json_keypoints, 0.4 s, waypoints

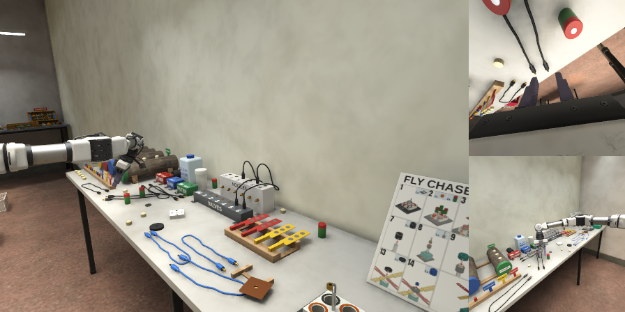R 740 339 89, -40 26 -88, -55 -83 1, 34. Base. Camera 343 -1102 504, 60 77 -22, 79 -62 -4
{"arm": {"points": [788.1, 307.3, 194.4, 754.7, 361.4, 89.1, 724.5, 316.1, 89.4]}, "base": [0.0, 0.0, 0.000]}

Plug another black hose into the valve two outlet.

{"arm": {"points": [787.5, 312.2, 186.3, 754.7, 366.3, 80.8, 724.6, 321.0, 80.9]}, "base": [0.2, -0.1, 0.000]}
